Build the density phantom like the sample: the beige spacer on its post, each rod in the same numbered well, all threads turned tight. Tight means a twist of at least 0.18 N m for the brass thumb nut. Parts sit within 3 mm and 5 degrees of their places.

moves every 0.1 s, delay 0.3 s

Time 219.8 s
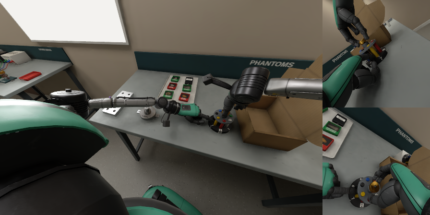C546 R561588325500600499543500590037t515521624i524572625m506573625r490540565l479539558e604516240 L538618331545589497411545506000t533422594i530382617m505460564r490463559l478463554e418561317 E533540

R503501503501465501500t500504500i500495500m500495500
R503500504501481501500t500504500i500495500m501500500
R502501503500494501500t500504500i500495500
Rt500506499i500497499m500496499r500500499
Rt501518494i499492497m499490496r500500497l500500498
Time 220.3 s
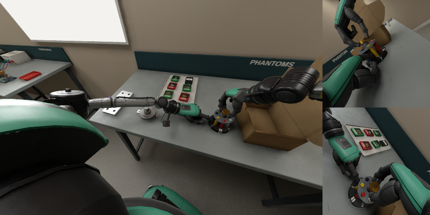C546 R561588325500600500476500597026t515526624i524567626m506567625r490540566l478539559e609518231 L537618331545589497411545506000t533422594i530382617m505460564r490463559l478463554e418561317 E533540

R502502502499502500500t503529489i498487495m499486494l501500497 Li497541509
R502502502499507500500t503530488i498486495m499487494r500500497
R502502502499516500500i498485495m500486495r500500497l501501497
R501502502499530500500r500500497e496502508
R501501503499541500500t503525491i497487496m500488496r500500497l500500498
